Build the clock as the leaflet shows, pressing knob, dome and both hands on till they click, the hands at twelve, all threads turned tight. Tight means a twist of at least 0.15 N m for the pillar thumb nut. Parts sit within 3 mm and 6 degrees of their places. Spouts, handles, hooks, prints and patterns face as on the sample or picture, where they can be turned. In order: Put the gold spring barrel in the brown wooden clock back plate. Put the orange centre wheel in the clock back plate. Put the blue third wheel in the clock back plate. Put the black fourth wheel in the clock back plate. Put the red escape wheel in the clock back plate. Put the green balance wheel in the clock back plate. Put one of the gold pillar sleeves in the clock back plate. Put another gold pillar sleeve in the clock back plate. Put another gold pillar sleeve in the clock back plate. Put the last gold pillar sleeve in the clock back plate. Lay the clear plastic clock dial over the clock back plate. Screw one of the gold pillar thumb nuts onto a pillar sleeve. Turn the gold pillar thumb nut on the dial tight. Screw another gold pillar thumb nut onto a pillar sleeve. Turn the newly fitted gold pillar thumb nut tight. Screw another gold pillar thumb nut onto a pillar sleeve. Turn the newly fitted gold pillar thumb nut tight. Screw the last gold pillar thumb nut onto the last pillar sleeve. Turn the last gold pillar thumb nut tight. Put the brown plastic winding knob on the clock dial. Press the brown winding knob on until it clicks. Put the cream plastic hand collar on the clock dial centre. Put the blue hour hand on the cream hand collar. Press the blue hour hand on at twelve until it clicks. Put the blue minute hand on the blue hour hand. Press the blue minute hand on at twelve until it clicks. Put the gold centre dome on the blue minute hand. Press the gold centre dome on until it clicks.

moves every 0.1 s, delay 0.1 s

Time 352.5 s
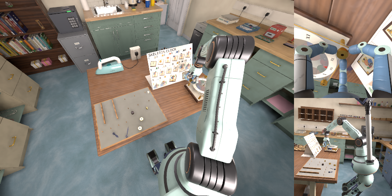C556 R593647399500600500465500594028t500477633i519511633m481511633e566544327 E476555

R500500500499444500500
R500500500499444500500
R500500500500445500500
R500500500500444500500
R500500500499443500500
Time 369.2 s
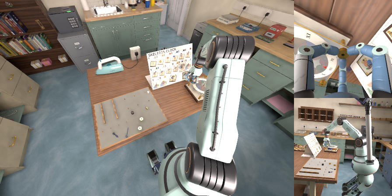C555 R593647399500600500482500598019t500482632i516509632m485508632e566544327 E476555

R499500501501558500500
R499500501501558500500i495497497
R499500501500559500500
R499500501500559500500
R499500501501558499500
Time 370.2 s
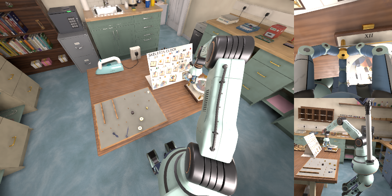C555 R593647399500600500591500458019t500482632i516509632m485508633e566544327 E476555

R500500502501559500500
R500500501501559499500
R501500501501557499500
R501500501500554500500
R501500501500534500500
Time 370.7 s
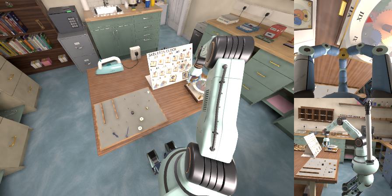C556 R593647399500600500505500400019t500483632i516509632m485508632e566544327 E476555

R501500501500512500500
hold
hold
R501500500500496500500t500503498i496497498m505496497
R501500500500491500500t500501499i499499499m502499499
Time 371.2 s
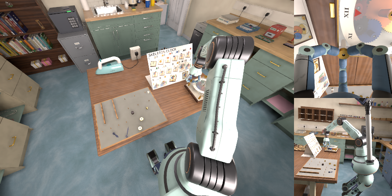C556 R593647399500600500485500401019t500483632i516509632m485508632e566545327 E476555

R501500500500478500500t500499500i501501500m499501500
R501500501500464500500t500497500i503501500m498502500
R500500500500453500500t500496500i503501500m498502500
R500500500500447500500t500497500
R500500500500444500500t500499500
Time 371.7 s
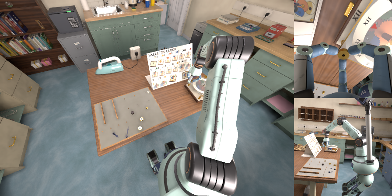C556 R593647399500600500543500410025t500479632i519511632m482510633e566544327 E476555

R500500500499444500500m498501500
R500500500499444500500
R500500500499443500500
R500500500500444500500t500499501
R500500500500444501500
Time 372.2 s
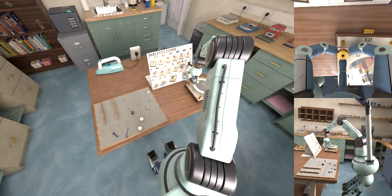C556 R593647399501600500600499493028t500479632i519511632m480511633e566544327 E476555

R500500500499444501500
R500500500499445500500
R500500500500444500500
R500500500500444500500
R500500500499444500500
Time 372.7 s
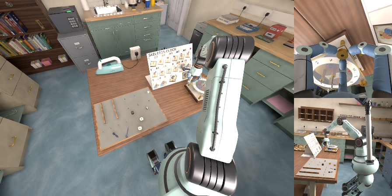C556 R593647399500600500556500583028t500478633i519511632m480511633e566544327 E476555

R500500500499444500500
R500500500499444500500
R500500500500444500500
R500500500500444500500
R500500500499444500500
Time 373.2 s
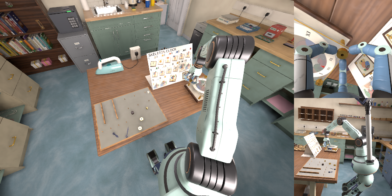C556 R593647399500600501456500590028t500478633i519511632m480511633e566544327 E476555

R500500500499444500500
R500500500499445500500
R500500500500445500500
R500500500500445500500
R500500500499445500500
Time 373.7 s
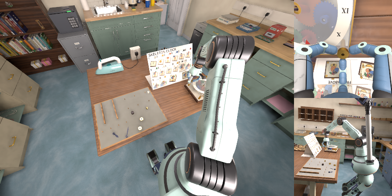C556 R593647399500600501400500505028t500478633i519511632m480511633e566544327 E476555

R500500500499445500500
R500500500499444501500
R500500500500448500500
R500500500500469500500
R500500500500489500500
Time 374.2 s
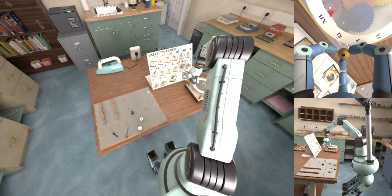C556 R593647399500600500440500420028t500478633i519511632m480511633e566544327 E476555

hold
R500500500500500500500
Rt500505500i496498500m505498500
R500500500500501500500
R500500500500504500500t500505500i496498500m505498500
R500500500500508500500t500504500i501500500m501500500
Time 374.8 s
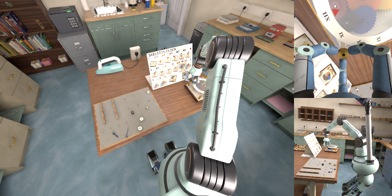C556 R593647399500600500443500418022t500481633i517510633m483510633e566544327 E476555

R500500500500515500500t500500499i497498499m503498498
R500501500500531500500t500503497i493496496m507495495
R500501499501548500500t500505495i489495493m510493493
R500500500501555500500t500506496
R500499500500556500500t500507496i489495494m510495494
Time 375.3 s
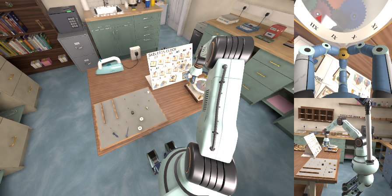C556 R593648399500600500411500453019t500483632i516508632m485508632e566544327 E476555

R500499500500557500500
R500499500500558500500
R499499500501557500500
R499500500501557500500
R499500500500556500500
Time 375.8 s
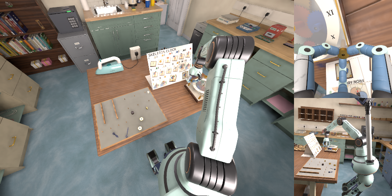C556 R593648399500600500417500556018t500483632i516508632m486508632e566544327 E476555

R499500500500557500500
R499500500501557500500
R499499501501556500500
R499499501500557500500
R499500501500558500500
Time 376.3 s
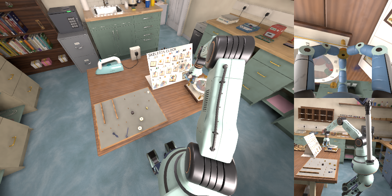C555 R593648399500600500508500600018t500483632i516508632m485507632e566544327 E476555

R499500501501556499500
R499500501501556499500
R499500502501557500500
R499499502500554500500
R499499502500534500500
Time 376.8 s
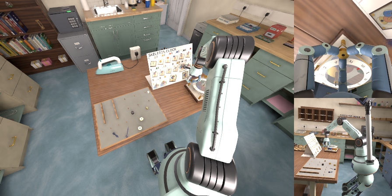C555 R593648399500600500595500531018t500483632i516508632m485508632e566544327 E476555

hold
R500499502
hold
R500499502500502500500t500508495i488495492m511493492
R500499502500515500500t500510493i485494489m514492489
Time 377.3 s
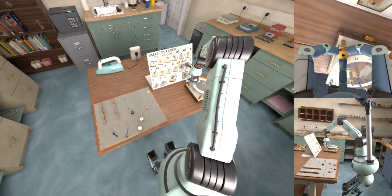C555 R593648399500600500599500512018t500483632i516508632m486508633e566544327 E476555

R500499502501528499500
R500499502501533499500m514492489
R500499502500534500500
R500499502500532500500
R501498502501527500500
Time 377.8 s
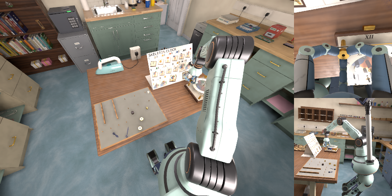C555 R593648399500600499594500466017t500483631i516507632m487509632e566544327 E476555

R501498501501516500500i484496490m512489490
R501498501500506500500
Ri483499490m511486490
R500498501
R500498501501503500500
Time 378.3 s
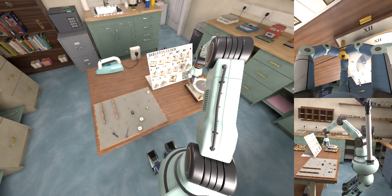C556 R593648399500600499582500443017t500484631i516505631m487511632e566545327 E476555

R500498501501515500500
R500498501500528500500i483500490m511485489
R500498500500534500500
R500498500500535499500i482501490m510484489
R500498500501532499500
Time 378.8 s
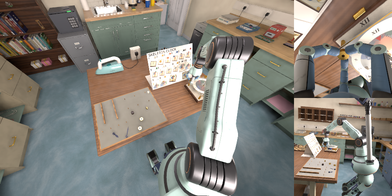C556 R593648399499600499557500418017t500484631i516504631m488512632e566545327 E476555

R500498500501527500500i482503490m509482489
R500498500500517500500
Ri481505490m508481489
hold
hold
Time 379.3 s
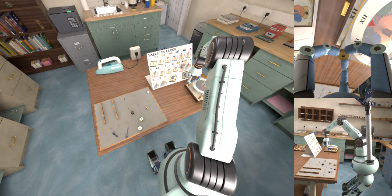C556 R593648399500600499523499403017t500484631i516503631m488512632e566545327 E476555

Ri481506490m508479488
hold
R499497500
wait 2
R499496500501500500500t500505497i490503495m506490494
R499495500501499500500t500499500i499500500m501500500
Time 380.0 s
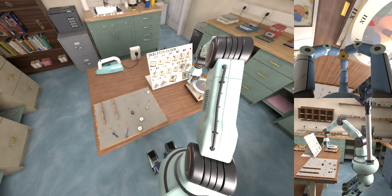C556 R593648399500600499524499403017t500484631i516503631m487511632e566545327 E476555

Rt500498500i502501500m499501500
Rt500496500i503502499m497501500
Rt500496499i503503498m496501499
Rt500497500i502502499
Rt500498500i501503500m497500500
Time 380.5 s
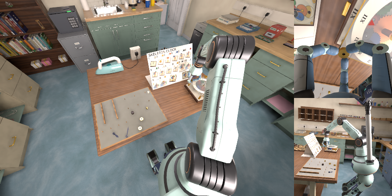C555 R593646399500600500525500403024t500480631i520505632m484514632e566544327 E476555

Rt500498501i500504501m498499500
R500501499i499504501m498498500
R500503499i500503501
hold
Ri500502500
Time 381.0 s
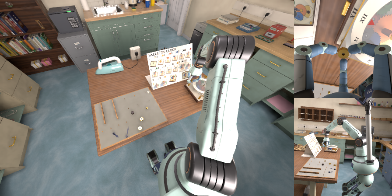C556 R593647399500600500525500403029t500477632i520510632m481512632e566544327 E476555

hold
Ri500501500
R499496500t500497500i503502500m497501500
R497486498500498500500
R490480492500495500500i502501500
R473484479500488500500
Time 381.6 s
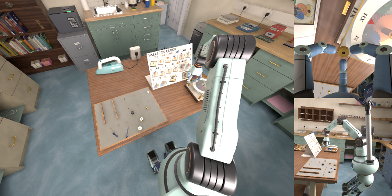C556 R592645398500600500526500403034t500475632i522513632m479513632e565543326 E476555

R457491467499480500500
R450497461499474500500
R450501461500471500500
R451503461500467500500
R451504462499464500500
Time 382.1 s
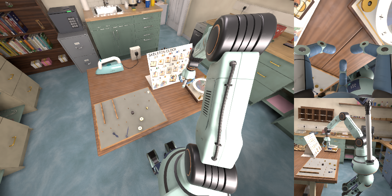C556 R571641382500600500561500420035t500474632i522513632m478513632e553527314 E476555

R449506461499462501500
R450507461499461501500
R451507462499460500500
R450507462499460500500
R449508461499460501500
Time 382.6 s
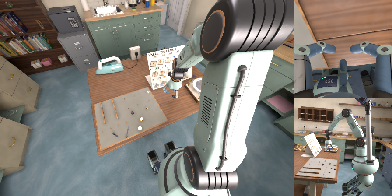C556 R543644361501600501598499480035t500474632i522513632m478513632e541518301 E476555

R451508462499461501500
R451509462499462501500
R450510462499464501500
R451512463499467501500
R450513463499470501500
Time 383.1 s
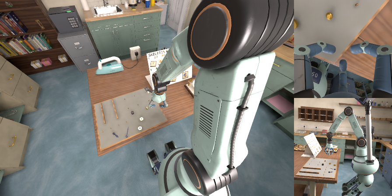C556 R516649340501600500586499551035t500474632i522513632m478513632e532515293 E476555

R453514465499475501500
R457516467499479501500
R469515477500488501500
R481513486500495501500
R491508494
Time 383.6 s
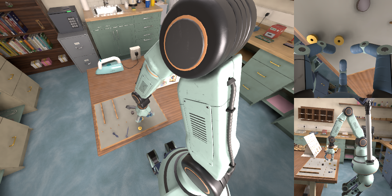C555 R493657322501600501556499583035t500474632i522513632m478513632e521517292 E476555

R497503499499500501500
hold
hold
R499506500t500506500i496498500m504497500
R498512501
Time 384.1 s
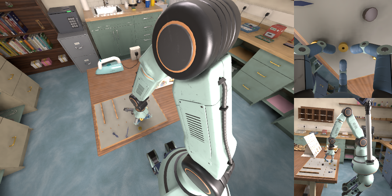C556 R490659320500600500555500583035t500474632i522513632m478513632e519519293 E476555

R498514501i496498500m504498500
R500513500t500503500i496498500m504498500
R501509499i496498500m504498500
Rt500503500i496498500m504498500
Rt500503500i500499500m499500500
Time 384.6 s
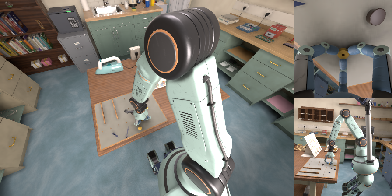C556 R490665321500600500555500583022t500481632i517510633m483510632e515522297 E476555

Rt500499500i499500500m501500500
Rt500500499i496498498m504498498
Rt500502498i494497496m506496496
R500500500m505497497
R500495500i495498497
R503488502500499500500i496498498
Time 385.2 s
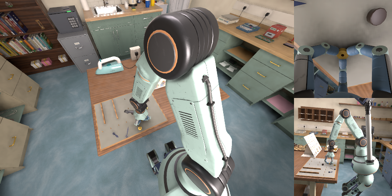C556 R490665321500600500555500583020t500482632i515509632m484509632e515522297 E476555

R516483507500494500500t500503498
R533481512500489500500
R548482517500482500500m505498498
R556485520500477499500t500503498i495497497m506497497
R561486522500472499500t500504498i494496497m507497496
